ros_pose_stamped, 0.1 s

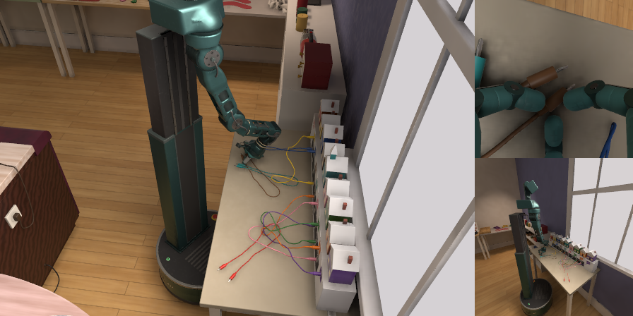R 73 287 9, -53 18 -83, -11 96 27, 21, tips 0 -18 136, 17 10 137, -17 10 137. Base. Camera 939 -867 1309, -47 57 -67, 77 64 2
pose: {position: {x: 0.0727, y: 0.2868, z: 0.0089}, orientation: {x: 0.091, y: -0.952, z: -0.119, w: 0.268}}
gripper: {position: 0.0212}
thumb: {thumb_x: 0.0000, thumb_y: -0.0182, thumb_z: 0.1359}
index: {index_x: 0.0166, index_y: 0.0096, index_z: 0.1365}
middle: {middle_x: -0.0167, middle_y: 0.0097, middle_z: 0.1367}
base: {forward: 0.0000, left: 0.0000, turn_left: 0.000}

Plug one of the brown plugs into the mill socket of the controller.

pose: {position: {x: 0.0730, y: 0.2867, z: 0.0083}, orientation: {x: 0.090, y: -0.952, z: -0.119, w: 0.267}}
thumb: {thumb_x: 0.0000, thumb_y: -0.0180, thumb_z: 0.1372}
index: {index_x: 0.0160, index_y: 0.0091, index_z: 0.1366}
middle: {middle_x: -0.0172, middle_y: 0.0101, middle_z: 0.1360}
